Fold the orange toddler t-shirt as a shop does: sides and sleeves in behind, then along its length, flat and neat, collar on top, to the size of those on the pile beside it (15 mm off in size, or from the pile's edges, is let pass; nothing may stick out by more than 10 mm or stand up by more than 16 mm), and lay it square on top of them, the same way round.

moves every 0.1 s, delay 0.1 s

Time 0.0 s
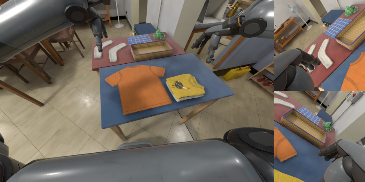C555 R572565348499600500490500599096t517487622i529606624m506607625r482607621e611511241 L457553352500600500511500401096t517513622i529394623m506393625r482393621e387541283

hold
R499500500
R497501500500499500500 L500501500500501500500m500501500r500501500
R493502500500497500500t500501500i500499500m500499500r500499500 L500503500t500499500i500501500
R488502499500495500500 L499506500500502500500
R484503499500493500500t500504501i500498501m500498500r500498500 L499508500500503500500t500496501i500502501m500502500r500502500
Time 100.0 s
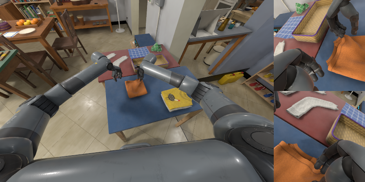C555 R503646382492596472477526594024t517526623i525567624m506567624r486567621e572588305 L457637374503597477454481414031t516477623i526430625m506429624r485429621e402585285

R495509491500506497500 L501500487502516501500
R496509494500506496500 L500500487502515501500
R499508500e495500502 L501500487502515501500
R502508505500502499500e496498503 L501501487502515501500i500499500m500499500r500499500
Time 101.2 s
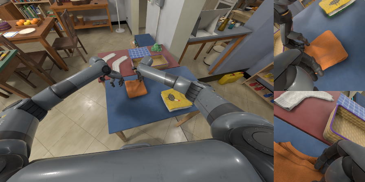C555 R503653387495596471489528595024t517526623i525567624m506567624r486567621e565588307 L457638359485599493409484461033t516477623i526429625m506428624r485428621e394583280

R503501512 L502501490500514500500
R503500512 L503501491500513499500
R503500511 L504502491500513499500
R502501510 L504502491500514499500i500499500m500499500r500499500
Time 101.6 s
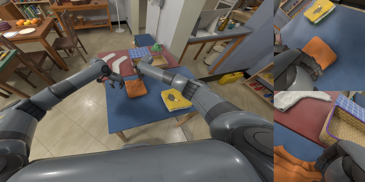C555 R504654392495596472489528595024t517526623i525567624m506567624r486567621e561586309 L458639355484599498403484481033t516478623i526429625m506428624r485428621e394583280

R503499509 L504502491500514499500
R503497508 L505502492500513499500
R502494507 L505502492500512500500
R502490506 L505502493500511500500t500501500
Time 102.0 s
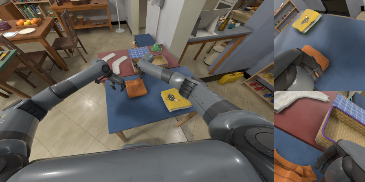C555 R505654396495596472489528595024t517526623i525567624m506567624r486567621e558585310 L460640351486599501401486502034t516478623i526428625m506428625r485427621e395583280

R502490504 L504502495499509499500
R501492503 L503502496499507499500
R501494502 L502501497500505500500
R500496501 L501500498500503500500
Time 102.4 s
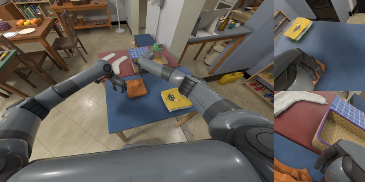C555 R506650398494596472489527596024t517526623i525567624m506567624r486567621e557583311 L462641349487599503402487516035t516479623i526428625m506427625r485427621e396584282

R500498500
L500500500
hold
hold
R500499499i500501500r500501500 L500500500500501500500
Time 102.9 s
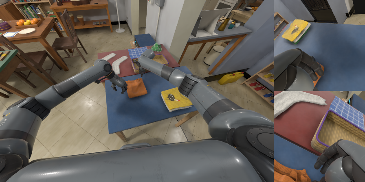C555 R506649399495596472489527596024t517526623i525567624m506567624r486567621e557583312 L462641348487599503403487518035t516479623i526428625m506427625r485427621e396584282

R501498498 L501500499500502500500
R502497496501499500500 L502500499500503500500
R503497494502499500500t500499500m500501500 L503500499500505500500
R504496492502499500500 L505500498500507500500
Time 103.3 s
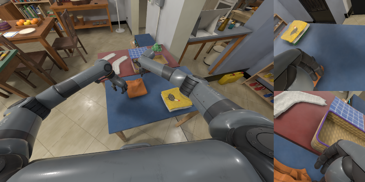C555 R506648398495596472488527596024t517527623i525567624m506567624r486568621e559583311 L463641348487599503403487521035t516479623i526428625m506427625r485427621e397584282

R504495489503499500500i500501500m500501500 L506500498500509500500t501500500i500501500r500501500
R505495486504499500500 L507500498500510500500
R505494484504498500500t500499500m500501500r500501500 L507500498500512500500
R505494484504498500500e524502491 L508501497500513500500t500499500m500501500
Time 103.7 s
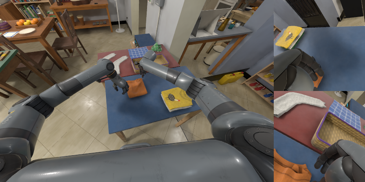C555 R508646393495597477487522597026t517526623i525568624m506568624r486568621e568585308 L465641347488599505407487533035t517479623i526428625m506427625r485428621e399584285

R505495483505498500500i500501500e524501490 L509502497500514500500t499500500m500501500
R505496482505498500500 L508502498500514500500t500496500i500503500
R505497481504498500500t500499500m500501500r500501500 L508502498500514500500t500499500i500501500m500501500r500501500
R504498482504498499500 L508502498500514500500t501496500i500503500m500502500
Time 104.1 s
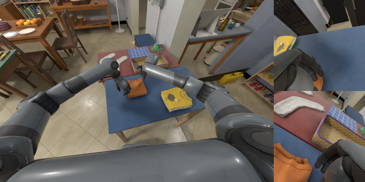C555 R510644386496599484484515598028t516525623i526569624m506569624r485569621e578587303 L469642346489599507415487552033t517478623i526429625m506428624r485428621e404583288

R504498482505498499500 L509502498499514500500t500501500i500499500m500500501
R503499482505498500500 L508503499499514500500t500501500m500501500
R503499482505498500500 L508503500500515500500t500501500i500499500
R502500482505498500500 L509503499500515500500
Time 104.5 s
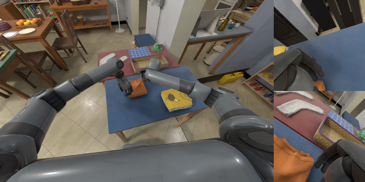C555 R512643378497600492481508598029t516524623i526569624m506570624r485570621e586588298 L472643346491599509428487569031t517477623i526430625m506429625r485429621e409583292

R501501481504498500500 L509503499500514500500
R501502481504499500500 L508504500500512500500
R501503481504499500500 L508504501500511500500
R500505480504498500500 L508505501500510500500
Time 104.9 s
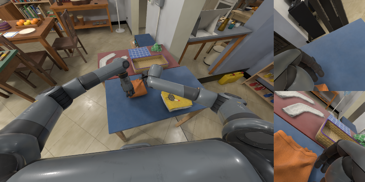C555 R513643369497600500479500598029t516524623i526569624m506570624r485570621e592591291 L476645346493599510446488583031t517477623i526430625m506430625r485429621e417583296

R500506480504498500500 L508506500500510500500
R500507481504499500500e509503488 L508507500500509500500
R499507482504499500500 L508508500500509500500
R499508485504498500500 L508508501500509500500
